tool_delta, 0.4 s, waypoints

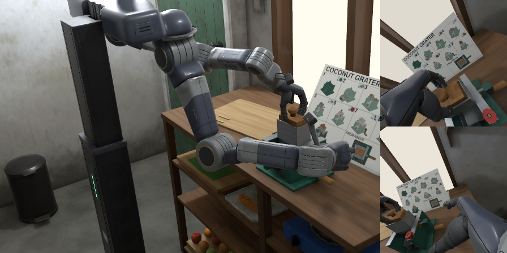R 305 654 1173, -16 50 85, 98 1 18, 96, tips 15 -12 123, 24 106 124, 7 107 126, -10 40 66, -21 39 59. L 271 652 1438, 1 100 0, -86 1 -51, 43, tips 15 -18 124, 24 -75 125, 7 -76 125, -10 -43 55, -22 -42 51. Base. Camera 870, -4 42 91, 99 10 0

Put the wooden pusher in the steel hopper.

R500500500t500500500i500500500m500500500r500500500l500500500 L500499508500500500486t501489498i500505499m499506498r500500500l501500501 B500500500
